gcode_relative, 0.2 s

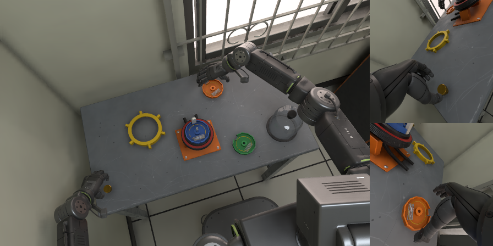R 649 4 57, 9 2 -100, 17 99 3, 81, tips 12 -17 99, 18 96 100, 3 97 101, -11 97 98, -24 94 81. L 368 502 70, 0 0 -100, -92 39 0, 44, tips 13 -11 104, 18 -68 105, 3 -68 105, -11 -68 102, -23 -70 92. Base. Camera 128 219 1044, 37 -5 -93, -29 -96 -6

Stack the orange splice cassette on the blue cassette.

T1 G91 G1 X0.5 Y-0.2 Z-8.9
T2 G91 G1 X0.0 Y0.0 Z0.0 A0.0 B0.0 C0.0 S44.5
